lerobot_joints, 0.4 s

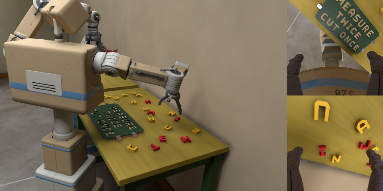R joints 43 73 -38 86 -76 -6 15, 400 -513 106, 30 14 -94, 17 97 20, 126, tips 0 -74 146, 0 74 147. L joints 156 -17 -114 80 -46 68 -68, 282 -41 402, 0 0 -100, 0 -100 0, 126, tips 0 75 146, 0 -74 147. Torso joints 590. Base. Camera -952 -719 701, 90 26 -36, 29 -95 5
{"right_j1.pos": 42.9, "right_j2.pos": 73.1, "right_j3.pos": -37.7, "right_j4.pos": 85.6, "right_j5.pos": -76.5, "right_j6.pos": -6.2, "right_j7.pos": 15.4, "right_grip.pos": 100, "right_thumb_x.pos": 0.0, "right_thumb_y.pos": -74.4, "right_thumb_z.pos": 146.1, "right_index_x.pos": 0.0, "right_index_y.pos": 73.7, "right_index_z.pos": 146.7, "left_j1.pos": 156.3, "left_j2.pos": -16.7, "left_j3.pos": -114.0, "left_j4.pos": 80.3, "left_j5.pos": -46.4, "left_j6.pos": 68.4, "left_j7.pos": -68.3, "left_grip.pos": 100, "left_thumb_x.pos": 0.0, "left_thumb_y.pos": 74.6, "left_thumb_z.pos": 146.0, "left_index_x.pos": 0.0, "left_index_y.pos": -74.1, "left_index_z.pos": 146.5, "t1.pos": 590.1, "forward.pos": 0.0, "left.pos": 0.0, "turn_left.pos": 0.0}

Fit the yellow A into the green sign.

{"right_j1.pos": 61.0, "right_j2.pos": 60.3, "right_j3.pos": -53.5, "right_j4.pos": 78.5, "right_j5.pos": -79.3, "right_j6.pos": -12.2, "right_j7.pos": 5.6, "right_grip.pos": 100, "right_thumb_x.pos": 0.0, "right_thumb_y.pos": -74.4, "right_thumb_z.pos": 146.1, "right_index_x.pos": 0.0, "right_index_y.pos": 73.6, "right_index_z.pos": 146.8, "left_j1.pos": 156.4, "left_j2.pos": -16.7, "left_j3.pos": -113.9, "left_j4.pos": 80.2, "left_j5.pos": -46.5, "left_j6.pos": 68.6, "left_j7.pos": -68.2, "left_grip.pos": 100, "left_thumb_x.pos": 0.0, "left_thumb_y.pos": 74.6, "left_thumb_z.pos": 146.0, "left_index_x.pos": 0.0, "left_index_y.pos": -74.1, "left_index_z.pos": 146.5, "t1.pos": 589.5, "forward.pos": 0.0, "left.pos": -0.3, "turn_left.pos": 0.0}
